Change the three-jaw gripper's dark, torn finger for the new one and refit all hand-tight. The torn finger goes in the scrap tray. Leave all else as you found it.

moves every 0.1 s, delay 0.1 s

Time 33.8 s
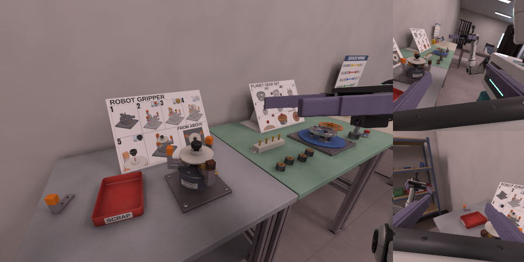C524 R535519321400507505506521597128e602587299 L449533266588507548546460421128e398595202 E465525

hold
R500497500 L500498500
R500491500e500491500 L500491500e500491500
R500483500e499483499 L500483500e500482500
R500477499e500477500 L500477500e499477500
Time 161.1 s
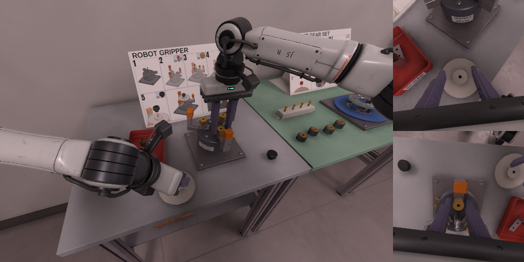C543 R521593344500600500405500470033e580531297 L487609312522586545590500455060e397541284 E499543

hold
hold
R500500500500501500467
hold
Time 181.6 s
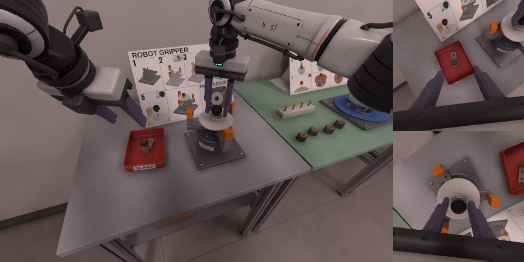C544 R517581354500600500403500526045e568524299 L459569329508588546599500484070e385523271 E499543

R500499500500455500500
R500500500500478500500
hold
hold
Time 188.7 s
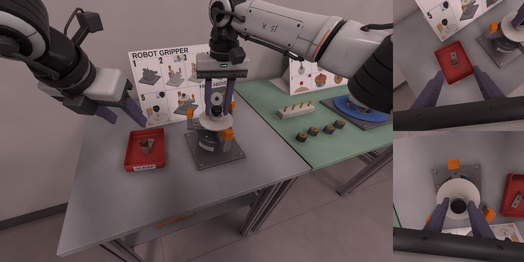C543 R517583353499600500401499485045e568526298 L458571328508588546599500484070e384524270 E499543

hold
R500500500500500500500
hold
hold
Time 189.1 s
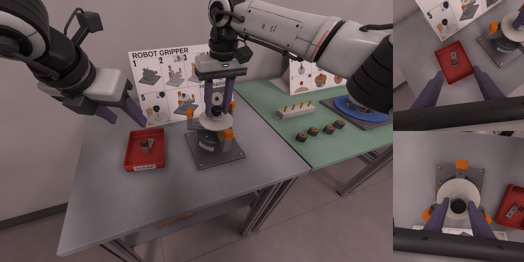C543 R517583353500600500403500475045e567526298 L458571328508588546599500484070e384524270 E499543

R500500500500500500460
R500500500500500500460
R500500500500500500460
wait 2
R500500500500500500467
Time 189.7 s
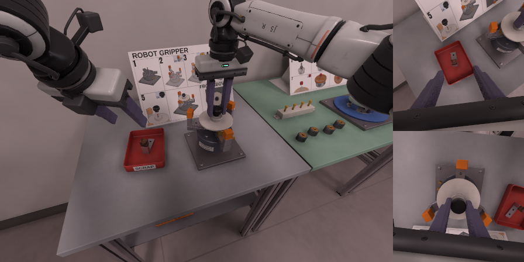C543 R517583353500600500403500475033e567526298 L458571328508588546599500484070e384524270 E499543

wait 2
R500500500500513500500
R500500500500537500500
R500500500500554500500
R500500500500558500500
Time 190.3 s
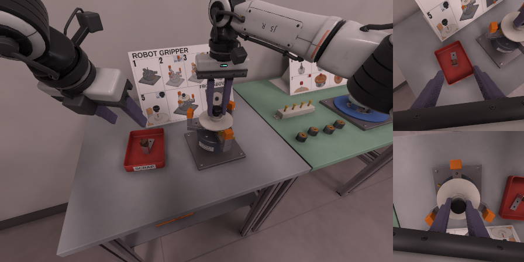C543 R517583353500600500400500500032e567526298 L458571328508588546599500484070e384524270 E499543

R500500500500559500500
R500500500500559500500
R500500500500559500500
R500500500500560500500
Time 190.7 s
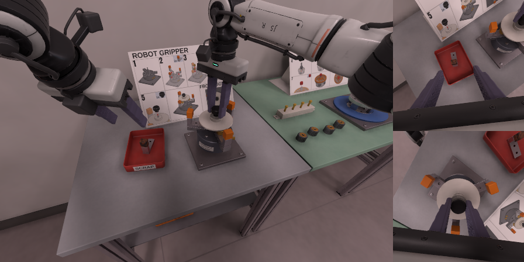C543 R517583353500600500437500577032e567525298 L458571328508588546599500484070e384524270 E499543

R500500500500560500500e499494499
R500500500500559500500
R500500500500559500500
R500500500500559500500
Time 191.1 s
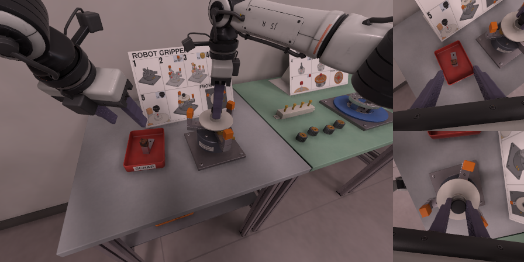C543 R517583353500600500521500598032e567523298 L458571328508588546599500484070e384524270 E499543

R500500500500559500500
R500500500500559500500
R500500500500560500500
R500500500500560500500
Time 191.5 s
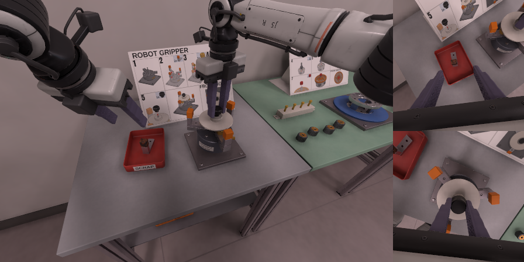C543 R517583353500600500589500546032e567522298 L458570328508588546599500484070e384524270 E499543

R500500500500559500500
R500500500500559500500
R500500500500559500500
R500500500500559500500e499493498
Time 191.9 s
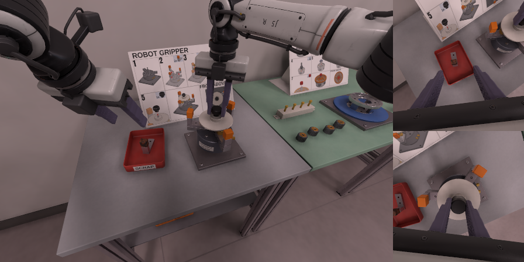C543 R517583353500600500591500459032e567521297 L458570328508588546599500484070e384524270 E499543

R500500500500559500500
R500500500500559500500
R500500500500560500500
R500500500500560500500
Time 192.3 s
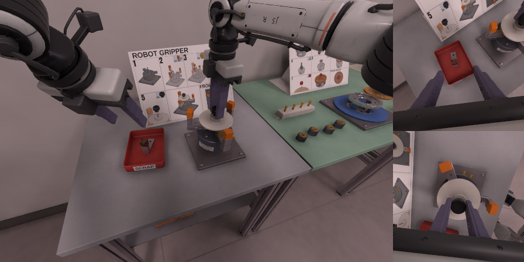C543 R517583353500600500536500407032e567519297 L458570328508588546599500484070e384524270 E499543

R500500500500546500500
R500500500500522500500
hold
hold
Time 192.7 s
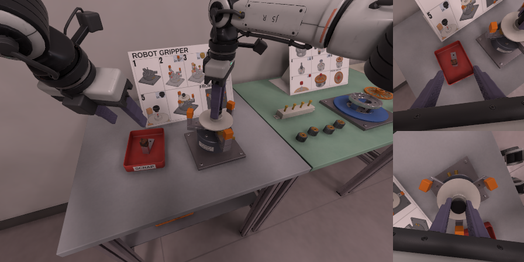C543 R517583353500600500462500407032e566517296 L458570328508588546599500484070e384524270 E499543

R500500500500500500513
hold
hold
hold
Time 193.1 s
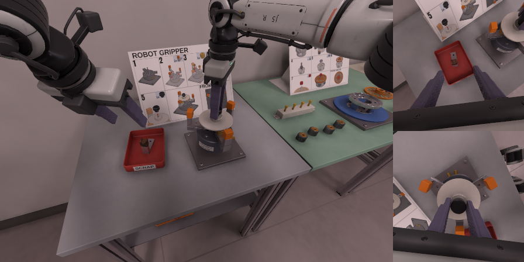C543 R517583353500600500462500408045e566517296 L458570328508588546599500484070e384524270 E499543

R500500500500496500500
R500500500500477500500
R501500500500457500500
R501501500500447500500
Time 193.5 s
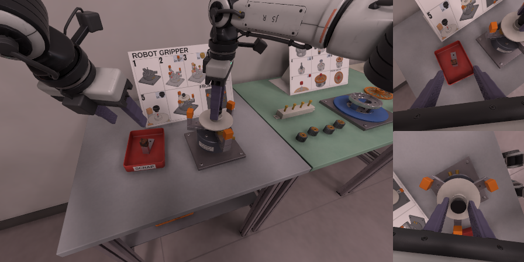C543 R517583353500600500468500405045e566518296 L458570328508588546599500484070e384524270 E499543

R500500500500445500500
R500500501500445500500
R500500500500445500500
R500500500500445500500
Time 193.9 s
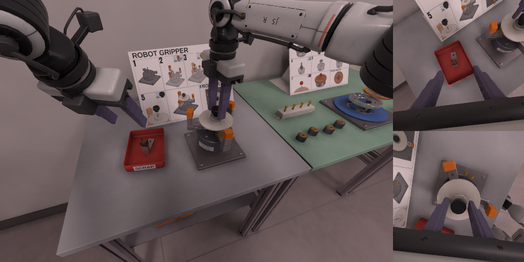C543 R517583353500600500545500411045e567520297 L458570328508588546599500484070e384524270 E499543

R500500500501446500500
R499500500501446500500
R499500500500445500500
R500500500500445500500
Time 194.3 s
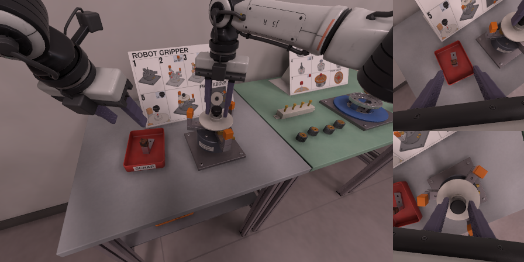C543 R517583353500600500598500482045e567521297 L458570328508588546599500484070e384524270 E499543

R500500500500445500500
R500500500500445500500
R500500500500446500500
R500500500500446500500
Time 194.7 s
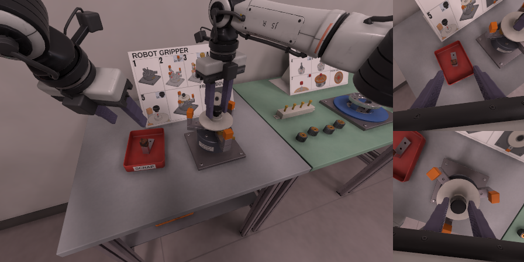C543 R517583353500600500580500561045e567523298 L458570328508588546599500484070e384524270 E499543

R500500500500445500500
R500500500500445500500
R500500500500446500500
R500500500500446500500e499498500
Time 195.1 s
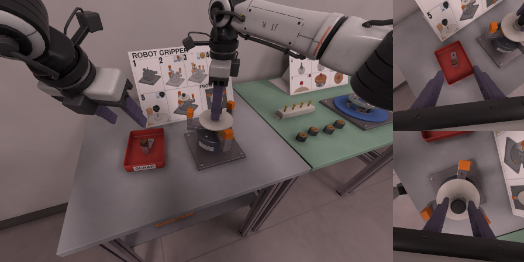C543 R517583353500600500520500598045e567524298 L458570328508588546599500484070e384524270 E499543

R500500500500445500500
R500500500500445500500
R500501500500445500500
R500500500500445500500
